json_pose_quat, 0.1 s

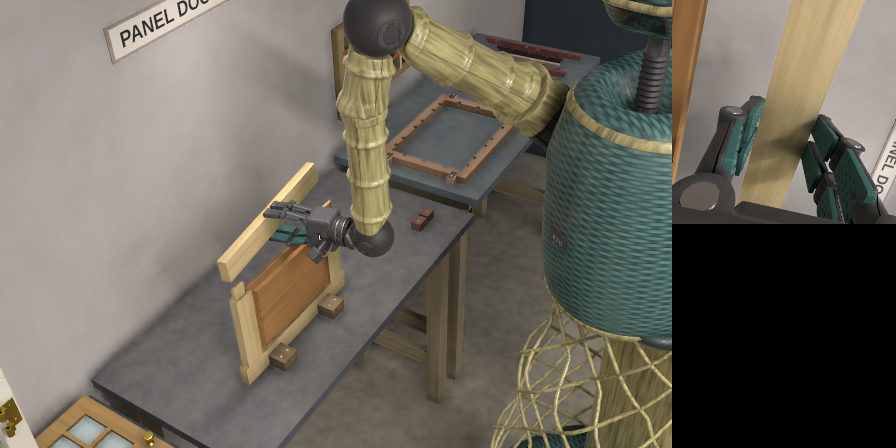R 651 -385 350, 68 -72 -10, 6 -9 99, 49. Base. Camera 964 976 1397, -25 -75 -61, -93 36 -7
{"arm": {"position": [0.651, -0.385, 0.350], "rotation": [0.620, 0.692, 0.270, 0.252], "gripper": 0.049}, "base": [0.000, 0.000, 0.000]}

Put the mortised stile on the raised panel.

{"arm": {"position": [0.635, -0.381, 0.333], "rotation": [0.660, 0.677, 0.232, 0.228], "gripper": 0.040}}
